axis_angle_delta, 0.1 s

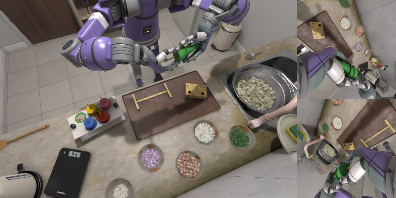R 465 -24 397, -17 99 0, 16 3 -99, 42, tips 15 17 124, 24 74 125, 6 74 125, -10 42 56. L 459 9 401, 14 -98 -11, -32 -15 94, 56, tips 15 -12 124, 23 -83 125, 6 -83 125, -10 -42 59. Base. Camera 814 -256 855, -42 13 -90, 34 94 -2

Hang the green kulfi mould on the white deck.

right position: 0.0 -0.1 0.0; rotation: -0.82 -0.56 -0.11 0.1; gripper: 2.7; thumb: 0.2 3.3 -0.9; index: -0.2 -1.6 -0.4; middle: 0.0 -1.6 -0.5; ring: 0.0 0.0 0.0
left position: 0.0 0.1 -0.1; gripper: 6.2; thumb: 0.0 0.3 0.0; index: 0.1 -0.2 0.0; middle: 0.0 -0.2 0.0; ring: 0.0 0.1 0.5
base: 0.0 0.0 0.0
